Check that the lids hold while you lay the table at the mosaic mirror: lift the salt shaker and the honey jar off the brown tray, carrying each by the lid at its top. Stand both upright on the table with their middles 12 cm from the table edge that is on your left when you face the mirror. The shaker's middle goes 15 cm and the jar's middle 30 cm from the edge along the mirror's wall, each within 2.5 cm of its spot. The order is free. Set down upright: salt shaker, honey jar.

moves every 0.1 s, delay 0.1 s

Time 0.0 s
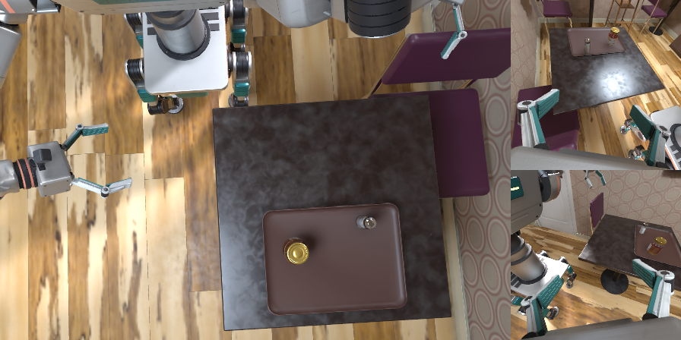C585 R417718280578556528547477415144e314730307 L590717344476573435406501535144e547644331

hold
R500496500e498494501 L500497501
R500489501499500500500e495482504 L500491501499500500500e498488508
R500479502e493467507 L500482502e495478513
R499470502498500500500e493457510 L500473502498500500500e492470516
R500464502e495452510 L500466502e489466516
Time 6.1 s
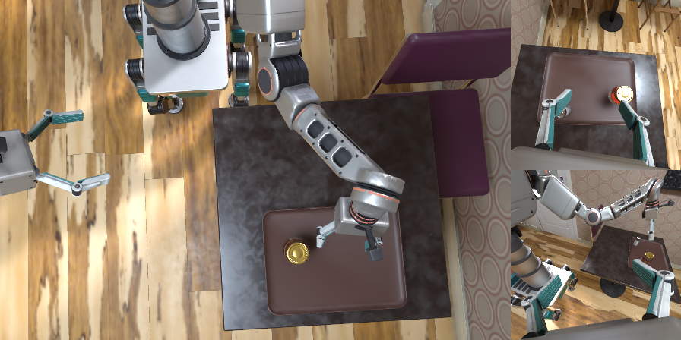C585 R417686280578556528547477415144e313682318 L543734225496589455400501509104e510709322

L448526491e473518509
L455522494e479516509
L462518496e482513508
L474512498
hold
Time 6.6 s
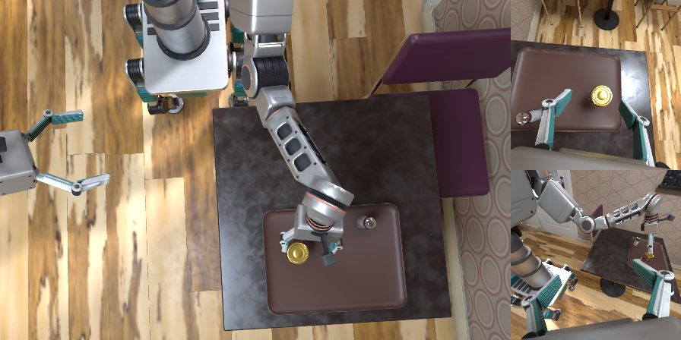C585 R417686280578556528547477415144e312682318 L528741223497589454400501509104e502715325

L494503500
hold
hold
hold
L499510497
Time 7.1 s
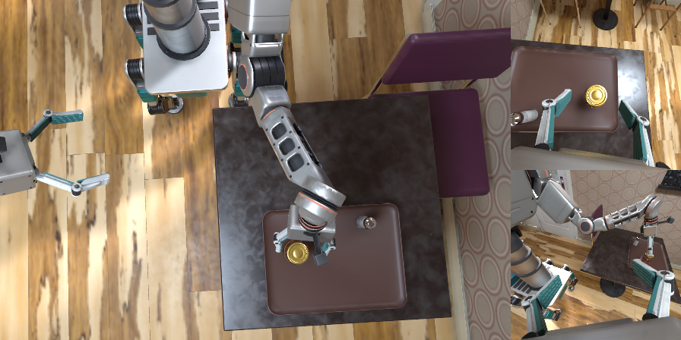C585 R417686280578556528547477415144e312682318 L526742223496589454400501510104e501716326

L499520493500500501500e503503502
L498526491e503503502
L499526491e503502502
L499521493
L499516495
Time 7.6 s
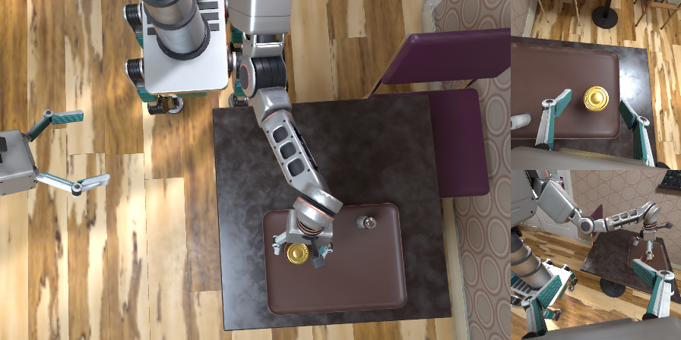C585 R417686280578556528547477415144e312682318 L525751219495589454400500510104e502716326

L499510497499500500500
L499506498
hold
hold
hold
L500500500500500500460
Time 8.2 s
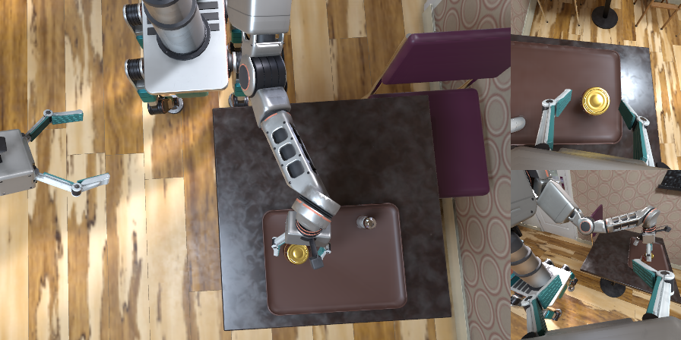C585 R417686280578556528547477415144e312682318 L525753219495589454400500510104e501716326

L500500500500500500460
L500500500500500500460
L500500500500500500460
L500500500500500500464
hold
hold
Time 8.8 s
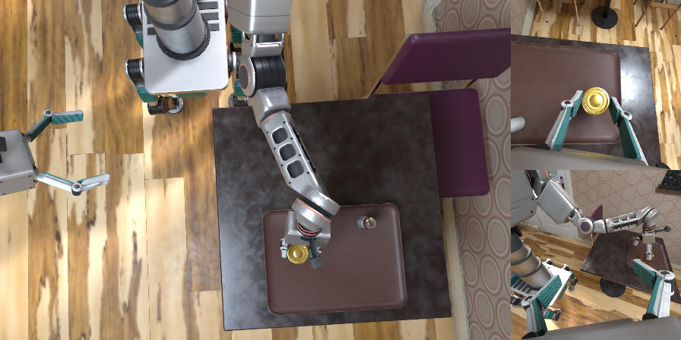C585 R417686280578556528547477415144e312682318 L525754219495589454400500510058e501716326

hold
L501498500
L501491501
L501483503
L501475504
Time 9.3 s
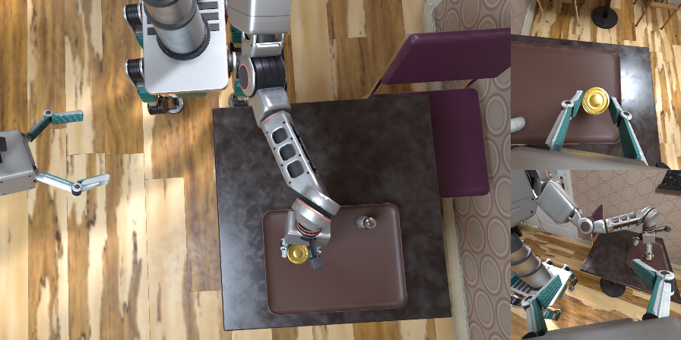C585 R417686280578556528547477415144e312682318 L525753219495589454400500510058e501716326

L500472504
L500478504
L500487502
hold
hold
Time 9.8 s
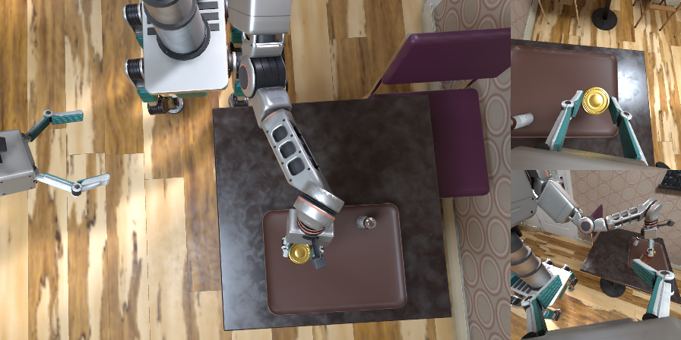C585 R417686280578556528547477415144e312682318 L525745220495589454400500510058e501715325

hold
hold
L506497516500499500500
L512495534500497500500e504527518
L519495551500495500500e507539528
L522494561500493500500e511542533
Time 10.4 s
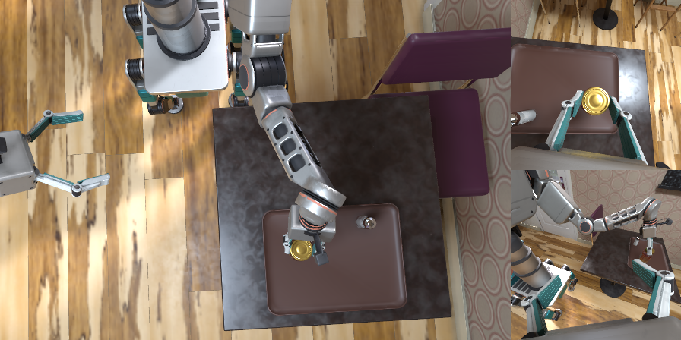C585 R417686280578556528547477415144e312682318 L528744226496589454400500508058e502722330

L524495565500493500500e514541536
L524496567500493500500e518538538
L525496568500493500500e523536540
L524497568501493500500e528533541
L524498568501493501500e533530543
